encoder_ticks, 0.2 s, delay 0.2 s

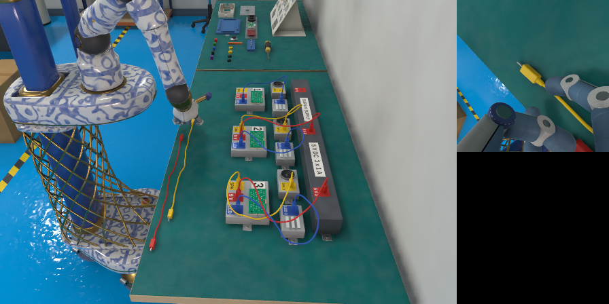R joints 42 47 14 127 43 35 19, 361 -11 43, 1 63 -78, -2 -78 -63, 34, tips 0 28 103, 20 11 146, -20 11 146. Torso joints 588. Base. Camera 570 -1177 780, -5 79 -61, 100 5 -2
2531,2584,2206,3496,2533,2449,2269,34,0,28,103,20,11,146,-20,11,146,588,0,0,2048

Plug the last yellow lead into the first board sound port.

2510,2620,2234,3501,2562,2401,2261,34,0,28,102,20,11,146,-21,11,146,588,0,0,2048
